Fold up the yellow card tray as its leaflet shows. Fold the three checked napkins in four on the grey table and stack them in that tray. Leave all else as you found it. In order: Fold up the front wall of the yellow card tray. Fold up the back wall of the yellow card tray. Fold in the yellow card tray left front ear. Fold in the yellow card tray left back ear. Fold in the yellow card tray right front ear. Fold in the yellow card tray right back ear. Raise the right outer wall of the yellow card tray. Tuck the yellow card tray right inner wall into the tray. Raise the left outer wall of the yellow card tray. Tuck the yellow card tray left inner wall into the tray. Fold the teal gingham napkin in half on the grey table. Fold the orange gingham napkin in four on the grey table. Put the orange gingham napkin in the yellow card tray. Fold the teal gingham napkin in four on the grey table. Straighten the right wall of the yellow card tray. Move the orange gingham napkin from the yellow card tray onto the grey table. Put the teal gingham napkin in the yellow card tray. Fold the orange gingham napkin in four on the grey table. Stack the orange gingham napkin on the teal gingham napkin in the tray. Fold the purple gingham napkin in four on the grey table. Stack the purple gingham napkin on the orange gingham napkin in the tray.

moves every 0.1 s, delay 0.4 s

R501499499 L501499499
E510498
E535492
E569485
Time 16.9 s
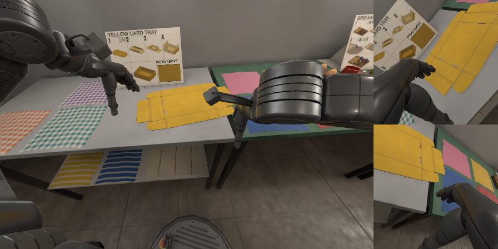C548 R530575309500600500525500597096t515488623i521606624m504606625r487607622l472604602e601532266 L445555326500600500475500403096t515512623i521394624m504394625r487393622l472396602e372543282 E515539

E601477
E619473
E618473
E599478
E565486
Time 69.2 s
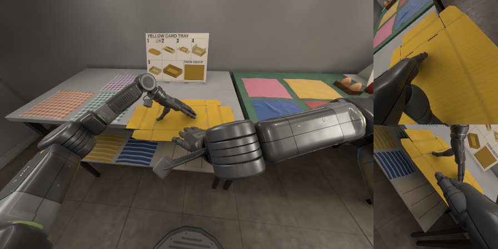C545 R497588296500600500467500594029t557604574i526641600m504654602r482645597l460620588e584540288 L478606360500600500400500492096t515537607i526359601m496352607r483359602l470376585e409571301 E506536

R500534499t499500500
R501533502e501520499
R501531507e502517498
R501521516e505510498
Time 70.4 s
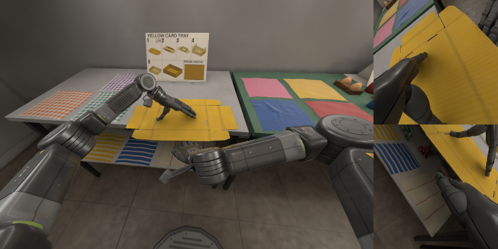C545 R493616305500600500466500594029t556603574i526641600m504654602r483644599l460621588e580558290 L478606360500600500400500491096t515537607i526359601m495352607r483359602l470376585e409571301 E506536

R500485502r499502497
R500483501
R500485499l500502497
R500486498r499505494
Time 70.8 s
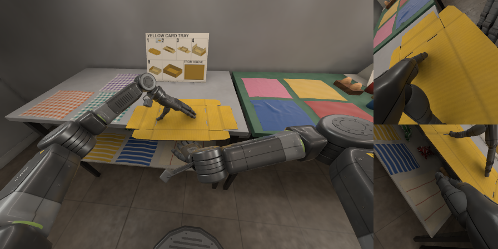C545 R493616305500600500466500594029t556603574i526641600m504654602r483643599l460621588e581558290 L478606360500600500400500491096t515537607i526359601m495352607r482359602l470376585e409571301 E506536

R500486499
R500486500r499506493 Lm511502502
R501486501r499506492 Lm512500500
R501486502r499507492 L498506498m512500500
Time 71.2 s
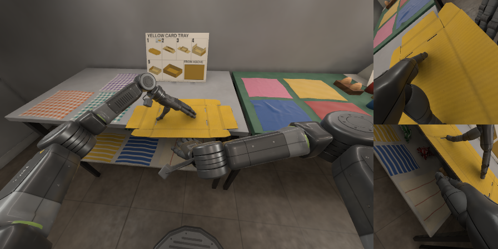C545 R493611305500600499466501594029t556603574i526641600m504654602r483641601l460621588e581556290 L478606361500600500400499491096t514537607i526359601m495352607r482359602l469376585e409570301 E506536

R500486503 Lm512503503
R500487504r498506493e500489499 Lm512508506
R500487504r498505493 Lm510511509
R501488505r498506492
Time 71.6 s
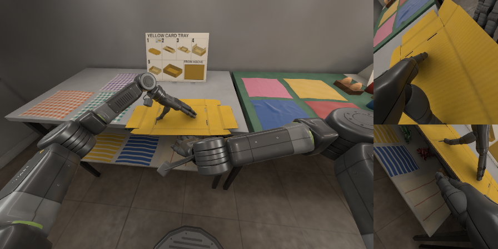C545 R493607305500600499466501594029t556603574i526641600m504654602r483642600l461621588e581553290 L478606361499600499400499490096t515537606i526359601m502349605r483359602l470376585e409570301 E506536

R501489506r498505492 L499506497
R501489507
R501489507
R501490507r498504495
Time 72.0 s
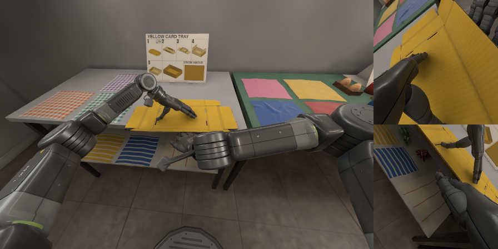C545 R493604307500600499466501594029t556603574i526641600m504654602r483645598l461621588e581550290 L478606361498600499401498490096t515537606i526359601m511350605r483359602l470376585e409570301 E506536

R501491508r497505494
R501492510
R501492511m500501498r497506493
R500493510
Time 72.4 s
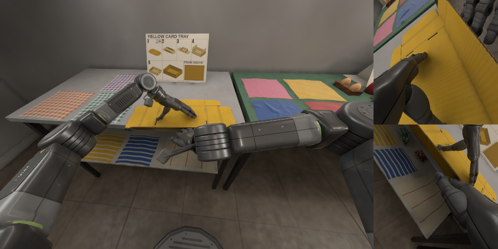C545 R494601309500600499466501594029t556603574i526641600m504654602r483644597l461621588e582549290 L478606361498600499401498490096t515537606i526359601m512351605r483359602l470376585e409570301 E506536

R500494510m500502497
Rr497507492
Rm500504496
Rr498507491
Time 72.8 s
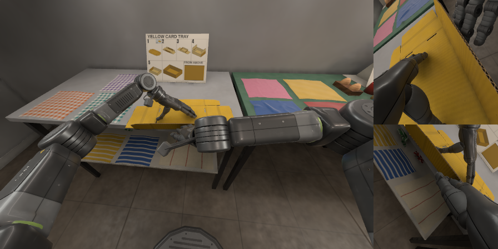C545 R494599312500600498466501594028t556603574i526641600m504652604r483642599l461621588e582548290 L478606361499600499401499490096t514537606i526359601m511351606r483359602l470376585e409570301 E506536

Rm500504496r498508490
hold
Rm500504495r499507492 L499506497
Rr499507491 L499508497
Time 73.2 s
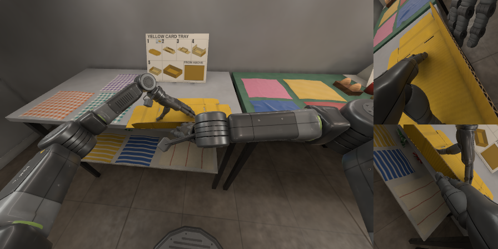C545 R494598314500600499466501594028t556603574i526641600m505652604r482643599l461621588e582548289 L478606361499600499401499490096t514537607i526359601m511352606r483359602l470376585e409570301 E506536

R500497501r499507491 L499509497
Rm499503496r499508490 L499509497
L499509497
L499510497
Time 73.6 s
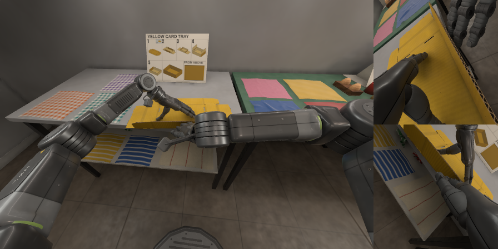C545 R494598314500600499466501594029t556603574i526641600m505653602r482644598l461621588e582547289 L478606361499600499400499490096t514537607i526359601m511352606r483359602l470376585e409570301 E506536

Rm499501499r499506490
Rr499506491 L499510497
Rm500499501r499505492
Rm500499502r499504493
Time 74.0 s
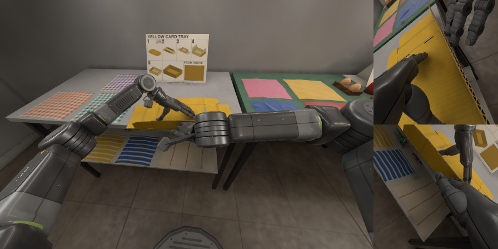C545 R494598315500600499466501594030t556603574i526641600m504655599r482647595l461621588e582547290 L478607361499600499401499490096t514537606i526359601m512352606r483359602l470376585e409571301 E506536

Rm500498502r498505493
R501499501m500498502r499504495
R503500505500499500500r498504494 L499511497
R504500510500497500500r499503496
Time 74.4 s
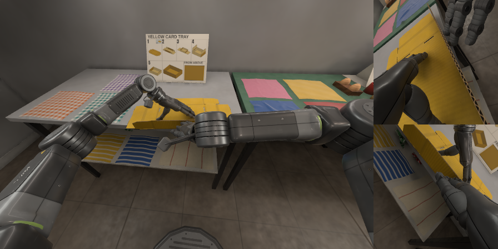C545 R494598315500600500466500594030t556603574i526642600m504655599r482648594l461621588e582548290 L478607361499600500401499490096t514537606i526359601m512351606r483359602l470376585e409571301 E506536

R504499512i500500499r498502497
R502498510r498501498
R501498510
R500498510i500501499r497500499
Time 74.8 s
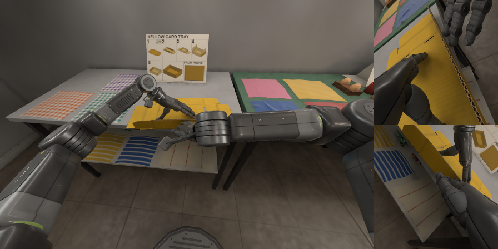C545 R494598316500600500465500594029t556603574i526642600m504653602r483648594l461621587e582548290 L478607362499600500401499490096t514537606i526359601m512351606r483359602l470376585e409571302 E506536

R500499510m500501500r496503495
R501500509r497500498
R501500509i500500499m500504496r497504493
R501501509i500500499m499503497r498504493
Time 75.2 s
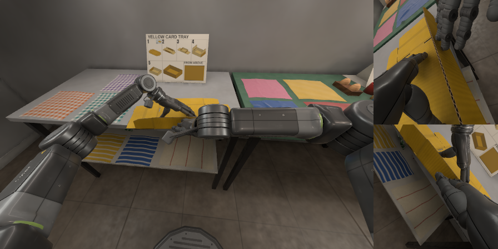C545 R495597320500600500463500593027t556603574i526639602m504652603r483645597l461622587e583548289 L478607362499600500401499490096t514537606i526359601m512351606r483359602l470376585e409571302 E506536

R500501509i500500499m498504495r499505492
R500502508i501504496m498505494r502501498l500501499e498498501
Ri501506493m497505493r502499500l500500499
R500501502m497505494
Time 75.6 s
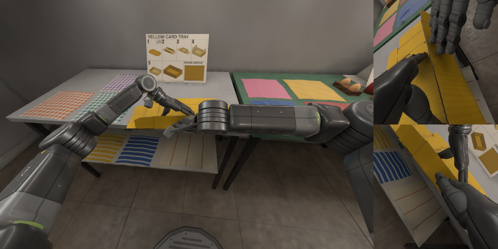C545 R495597324500600500463500593026t556603574i526639603m506650607r480645598l461622587e583548289 L478607362499600500401499490096t514537606i526359601m512351606r483359602l470376585e409571302 E506536

Rm496505494r501500500l500501498
Rm496506492r501500500
hold
R500500497m497505494r500500499
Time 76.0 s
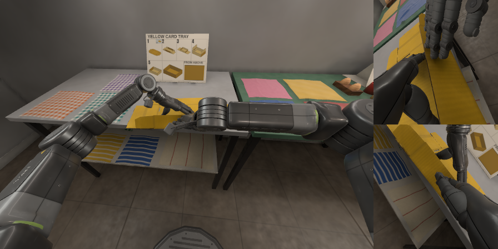C545 R495597326500600500463500593027t556603574i526641600m506651605r482644599l461622587e583547290 L478607362499600500401499490096t514537606i526359601m512351606r483359602l470376585e409571302 E506536

R500499494m497503496r500500499
R501497490m498503496r500500499
R501498488m499501499r499505494
R501499488m499502497
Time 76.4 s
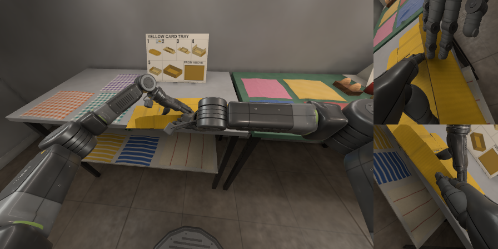C545 R495597326500600500463499593029t556603574i526641600m504654600r483642602l460623585e583547290 L478607362499600500401499490096t514537606i526359601m512351606r483359602l470376585e409571302 E506536

R500500488m499500499
R500500489m499499501
R500501490m500496505
R501501493
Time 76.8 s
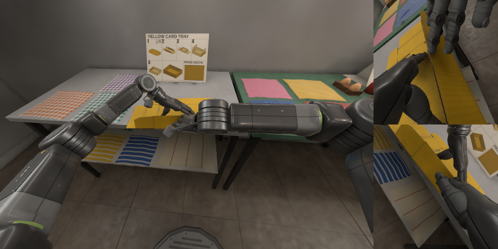C545 R495596323500600501463499593031t556603574i526641600m503658597r483640603l460623585e583547289 L478607361499600500401499490096t514537606i526359601m512351606r483359602l470376585e409571301 E506536

Rm501495507
Rm501494508
hold
Rm500493508
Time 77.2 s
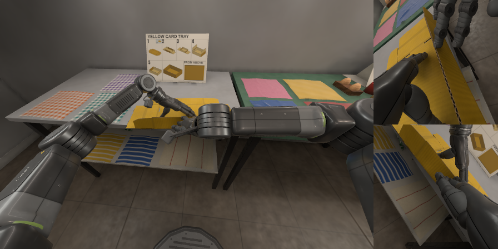C545 R495596319499600501464499593031t556603574i526641600m503658595r483642601l460623585e584547289 L478607361499600500401499490096t514537606i526359601m512351606r483359602l470376585e409571301 E506536

R500502499m500495507
R500500499m500494507
R500497499m500493508
R500493499
R501490499m500493508
